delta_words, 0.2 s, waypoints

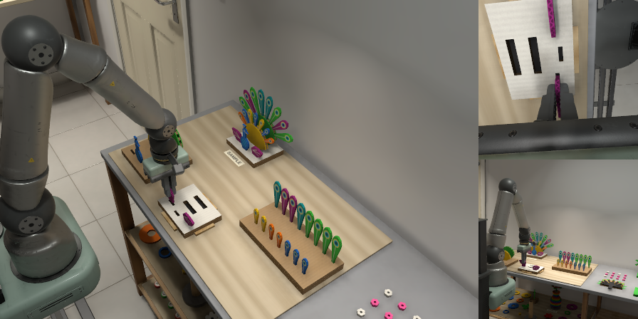R -190 899 912, 0 100 0, -82 0 -57, 5. Camera 971, 0 65 76, 100 0 0

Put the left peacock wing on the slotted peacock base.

R left 1 down 4 tipaway 0 open 1
